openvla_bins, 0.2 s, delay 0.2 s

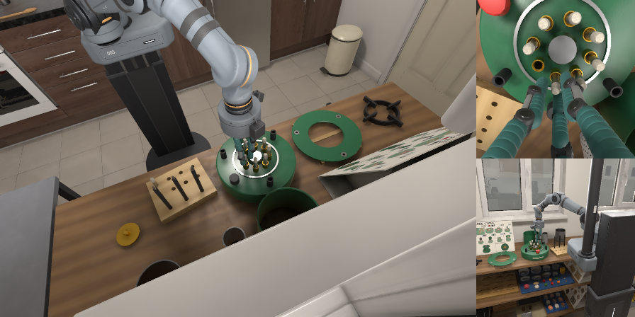R 20 -7 690, 9 58 81, 98 -20 3, 21. Base. Camera 687, -9 -57 -82

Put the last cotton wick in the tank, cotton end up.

100 123 115 128 128 128 42 128 128 128
